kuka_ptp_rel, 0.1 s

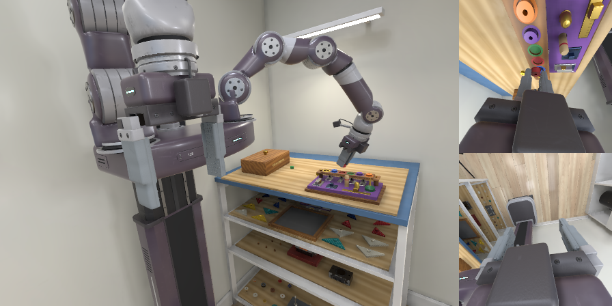R joints 12 -5 28 118 0 39 -12, 332 -246 315, 0 0 -100, 0 -100 0, 94. L joints 42 48 38 60 -31 52 -38, 307 528 112, -43 15 -89, -33 -94 0, 19. Torso joints 874. Base. Camera 551 -401 405, -66 72 -23, 75 65 -11

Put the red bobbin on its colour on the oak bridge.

L: PTP_REL {A1 0.03, A2 0.99, A3 0.23, A4 -0.44, A5 -0.32, A6 -0.67, A7 0.48}
L: GRIP(14.2)
